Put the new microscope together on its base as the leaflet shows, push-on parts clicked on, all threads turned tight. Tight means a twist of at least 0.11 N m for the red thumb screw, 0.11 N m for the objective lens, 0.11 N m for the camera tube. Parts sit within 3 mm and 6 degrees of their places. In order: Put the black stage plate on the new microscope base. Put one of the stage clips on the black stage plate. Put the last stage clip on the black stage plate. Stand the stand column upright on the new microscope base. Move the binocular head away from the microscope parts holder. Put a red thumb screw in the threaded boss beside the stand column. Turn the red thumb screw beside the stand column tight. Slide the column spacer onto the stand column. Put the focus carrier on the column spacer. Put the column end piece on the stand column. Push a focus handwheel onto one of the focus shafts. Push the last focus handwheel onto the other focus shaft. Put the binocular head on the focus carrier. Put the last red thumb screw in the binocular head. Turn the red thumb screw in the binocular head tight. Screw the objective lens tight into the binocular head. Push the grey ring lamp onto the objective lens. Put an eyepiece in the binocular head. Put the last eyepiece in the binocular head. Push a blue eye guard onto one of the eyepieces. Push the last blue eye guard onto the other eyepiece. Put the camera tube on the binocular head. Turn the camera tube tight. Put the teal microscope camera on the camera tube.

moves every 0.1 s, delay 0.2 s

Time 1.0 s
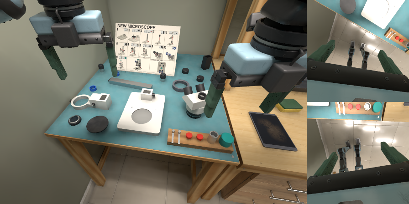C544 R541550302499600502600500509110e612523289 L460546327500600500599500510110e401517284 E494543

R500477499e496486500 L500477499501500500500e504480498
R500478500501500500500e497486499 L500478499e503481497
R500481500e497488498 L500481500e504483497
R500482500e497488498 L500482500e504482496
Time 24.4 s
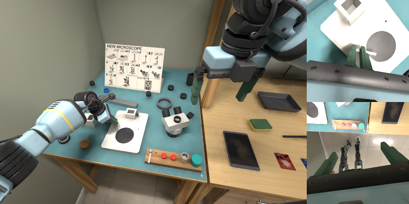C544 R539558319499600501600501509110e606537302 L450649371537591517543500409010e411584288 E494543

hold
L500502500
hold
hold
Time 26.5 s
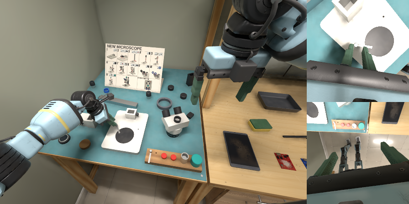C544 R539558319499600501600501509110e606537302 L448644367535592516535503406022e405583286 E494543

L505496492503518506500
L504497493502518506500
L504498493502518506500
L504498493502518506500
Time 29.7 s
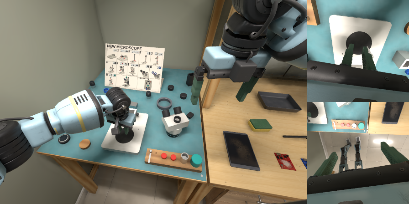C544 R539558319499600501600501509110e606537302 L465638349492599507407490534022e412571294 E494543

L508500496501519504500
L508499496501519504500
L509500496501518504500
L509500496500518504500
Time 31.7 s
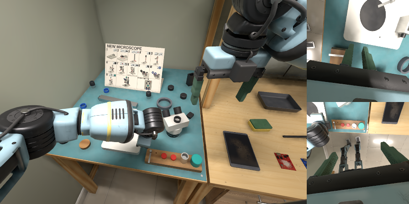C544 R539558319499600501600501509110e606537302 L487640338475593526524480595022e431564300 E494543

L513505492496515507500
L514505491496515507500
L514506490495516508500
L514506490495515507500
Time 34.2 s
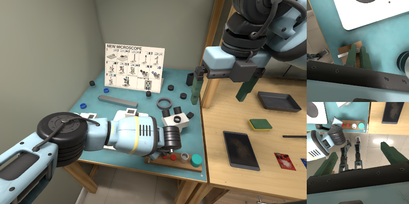C544 R539558319499600501600501509110e606537302 L495652333468591527564500577010e446569298 E494543

L498480504500502500500
L494485510500506500500
L491491516499509499500
L490495521499510499500
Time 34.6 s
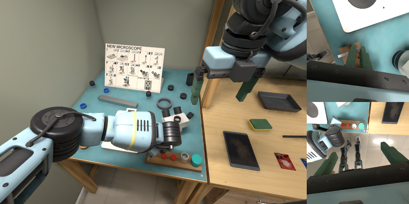C544 R539558319499600501600501509110e606537302 L494646335469591528568500574010e443565300 E494543

L489498522499511499500
L489499522500512499500
L489499522500511500500
L489499522500511500500
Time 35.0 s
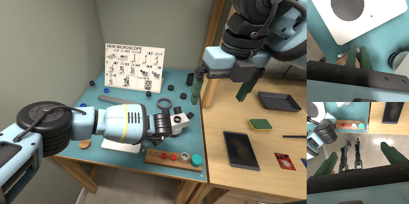C544 R539558319499600501600501509110e606537302 L489644344475592532579500561010e437562301 E494543

L489499522500512500500
L489499522500512500500
L489499522501511500500
L489499522501511499500
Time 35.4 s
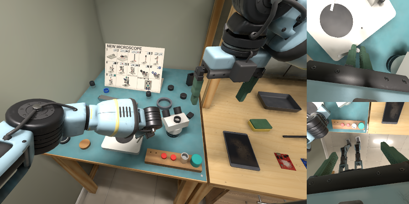C544 R539558319499600501600501509110e606537302 L485644354481592535588500547010e433560301 E494543

L489498522501511500500
L489498522501511500500
L491504518500509500500
L495511510500505500500
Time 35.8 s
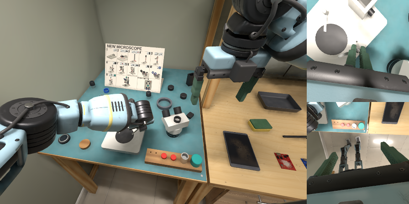C544 R539558319499600501600501509110e606537302 L480644363488591539595499531010e430560301 E494543

L499512503
hold
hold
L500501500
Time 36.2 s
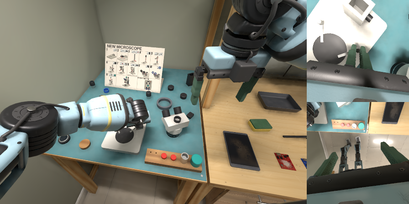C544 R539558319499600501600501509110e606537302 L479647366490591540596499527010e430562301 E494543

L500501500
hold
L500503500500501500500
L499508500
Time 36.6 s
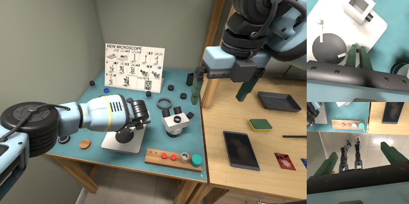C544 R539558319499600501600501509110e606537302 L479648366489591540596499527010e431562301 E494543

L499511500
L499510501
L500508500
hold
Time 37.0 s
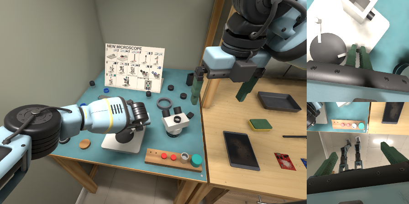C544 R539558319499600501600501509110e606537302 L478651366490591540597499526011e432565300 E494543

hold
hold
L500504500
L500507500
L500505500
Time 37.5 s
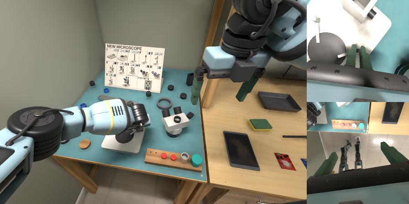C544 R539558319499600501600501509110e606537302 L478653366490591540597499526010e432566300 E494543

hold
hold
hold
L500505500499500500512
hold
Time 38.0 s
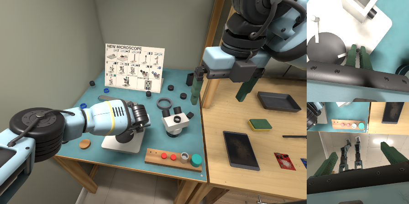C544 R539558319499600501600501509110e606538302 L478653366490591540597499526010e433566300 E494543

hold
L497503500500500500500
L498501499
L499492496
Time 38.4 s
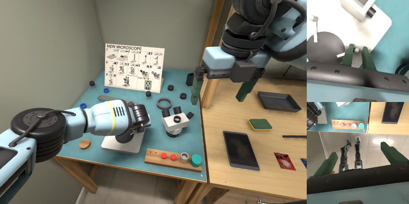C544 R539558319499600501600501509110e606538302 L479654366490591540597500526022e433567300 E494543

L500482492
L496474494
L490475496499499499500
L481477501498497497500
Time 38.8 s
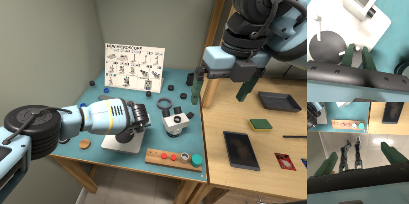C544 R539558319499600501600501509110e606537302 L478647364490591540597500526022e428561301 E494543

L476478506497496496500
L477481506497497497500
L483486504498497497500
L491493502
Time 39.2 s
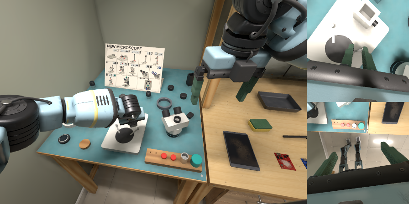C544 R539558319499600501600501509110e606537302 L469637365492593537595496530022e419555300 E494543

hold
hold
hold
hold
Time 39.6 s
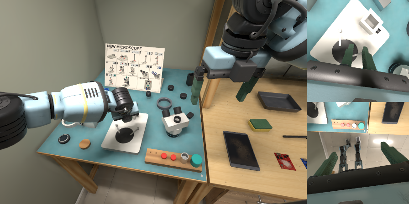C544 R539558319499600501600501509110e606537302 L467635366493593536595495532022e416554300 E494543

B501501497
B505505487
B511511472
B517516458
B522520447
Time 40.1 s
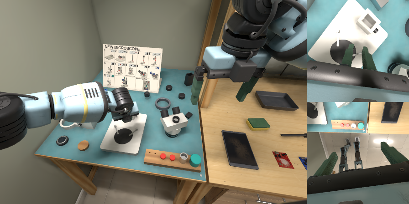C544 R539558319499600501600501509110e606537303 L466635366493593536595495532022e415554300 E494543

B526523438
B529526432
B530527428
B530526428
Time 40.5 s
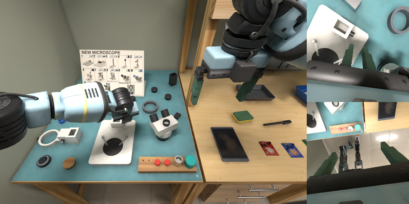C544 R539558319499600501600501509110e606537304 L467635366493593536595495532022e416554296 E494543

L500500500 B529525430
B526524435
B522520445
B518517455
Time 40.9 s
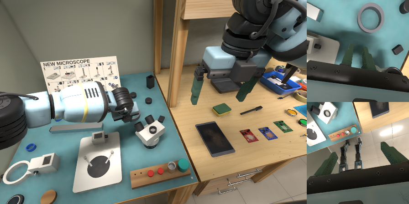C544 R539558319499600501600501509110e606537301 L467636366493593536595495532022e416554300 E494543

B513512468
B507507482
hold
hold
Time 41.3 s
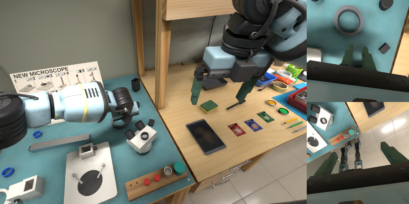C544 R539558319499600501600501509110e607537301 L467636366493593536595495532022e417554299 E494543

hold
hold
hold
hold
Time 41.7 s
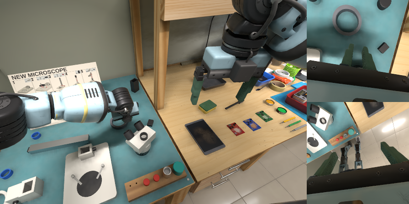C544 R539558319499600501600501509110e606537302 L467635366493593536595495532022e416554300 E494543

hold
hold
E507501
E529503
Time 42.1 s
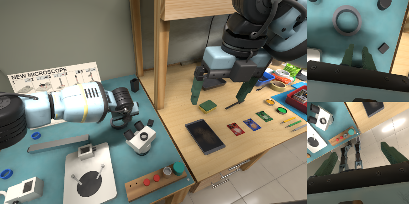C544 R539558319499600501600501509110e606537302 L467635366493593536595495532022e416554300 E494543

E560507
E589510
E601512
E593511
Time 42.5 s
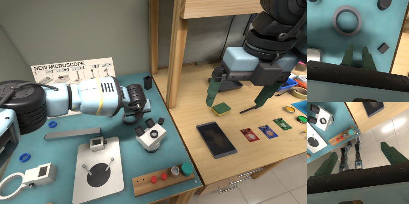C545 R556557309500600501599501489110e618537279 L495635370500593537599495512022e432554315 E506545

E565507
hold
hold
hold
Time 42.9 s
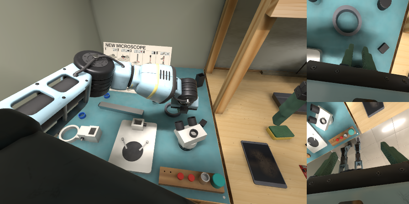C547 R578557287500600501590501457110e627536238 L539634364512593534598495479022e462553333 E525547

hold
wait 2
L492502502498495497533
L483503505495490494500
L477504507493488492500
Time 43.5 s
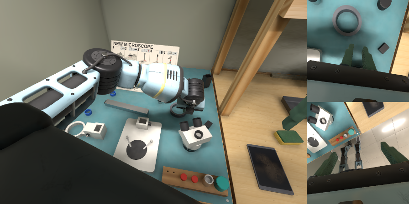C547 R578557286500600501590501456110e627536236 L541634364513593534598494479022e462553334 E526547

L475504507492487492500
L474505507492486493500
L475504507492486493500
L475504506492486493500
